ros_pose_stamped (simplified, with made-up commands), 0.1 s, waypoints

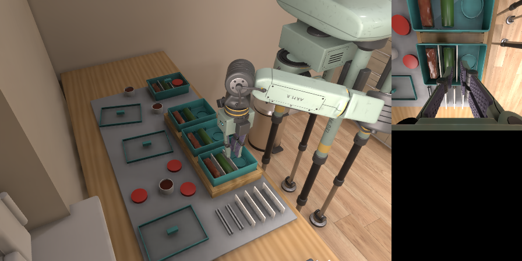R 556 159 107, 0 0 -100, -100 -1 0, 15. Base. Camera 897 640 715, -31 -67 -67, -90 43 0
pose: {position: {x: 0.5564, y: 0.1595, z: 0.1075}, orientation: {x: -0.709, y: 0.705, z: 0.001, w: 0.000}}
gripper: {position: 0.0149}
base: {forward: 0.0000, left: 0.0000, turn_left: 0.000}

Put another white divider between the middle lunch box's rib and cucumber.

pose: {position: {x: 0.5601, y: 0.1909, z: 0.1075}, orientation: {x: -0.711, y: 0.703, z: -0.002, w: 0.001}}
base: {forward: 0.0002, left: 0.0004, turn_left: 0.000}
